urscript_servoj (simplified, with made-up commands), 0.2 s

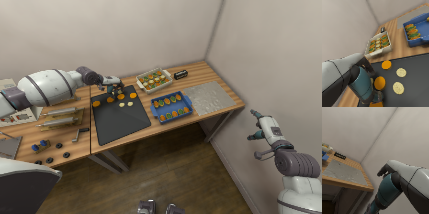R joints -15 27 19 128 26 -35 7, 516 -413 935, 56 -1 -83, 83 -2 56, 86, tips 21 -14 152, 22 130 153, 9 54 93. L joints 56 66 -64 94 72 -38 -2, 681 407 868, 1 0 -100, -89 46 -1, 40, tips 22 -16 153, 22 -99 155, 8 -54 93. Torso joints 548. Base. Head 9 53. Camera 128 11 1519, 59 9 -80, 15 -99 0
right: servoj([-0.2658, 0.4667, 0.3247, 2.2420, 0.4496, -0.6056, 0.1301])
right: rq_move(72)
right: set_thumb([0.021, -0.014, 0.152])
right: set_index([0.022, 0.130, 0.153])
right: set_middle([0.009, 0.054, 0.093])
left: servoj([0.9808, 1.1489, -1.1155, 1.6352, 1.2609, -0.6629, -0.0263])
left: rq_move(170)
left: set_thumb([0.022, -0.016, 0.153])
left: set_index([0.022, -0.099, 0.155])
left: set_middle([0.008, -0.054, 0.093])
set_torso([0.548])
set_base([0.000, 0.000, 0.0000])
set_head([0.1556, 0.9312])

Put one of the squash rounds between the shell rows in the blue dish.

right: servoj([-0.2648, 0.4668, 0.3240, 2.2410, 0.4495, -0.6059, 0.1300])
right: rq_move(71)
left: servoj([0.9796, 1.1318, -1.1171, 1.6167, 1.2544, -0.6605, -0.0285])
set_base([0.000, 0.000, 0.0002])
